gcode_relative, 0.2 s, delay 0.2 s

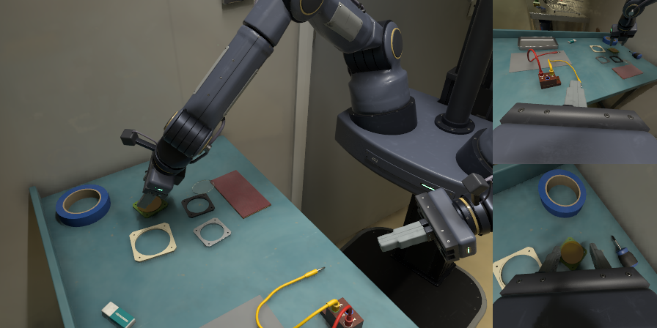R 626 -358 50, 24 -54 -81, -69 -68 25, 57. L 429 103 104, 74 -57 -36, -59 -81 7, 0. Camera 896 296 633, -51 -60 -61, -74 67 -3

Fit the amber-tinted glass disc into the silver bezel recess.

T1 G91 G1 X-0.3 Y0.3 Z0.1 A-2.6 B-2.7 C-6.1 S57.0
